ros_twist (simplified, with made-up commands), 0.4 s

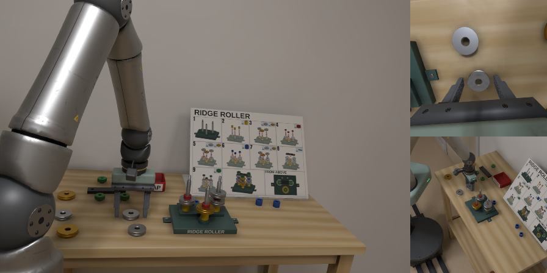R 428 138 854, 0 0 -100, -72 69 0, 64. Base. Camera -213 -494 1319, 81 53 -25, 57 -81 12

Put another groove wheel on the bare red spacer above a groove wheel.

twist: {linear: {x: -0.001, y: 0.000, z: -0.001}, angular: {x: 0.00, y: 0.00, z: 0.00}}
gripper: {position: 0.034}
cmd_vel: {linear: {x: 0.000, y: 0.000}, angular: {z: 0.000}}
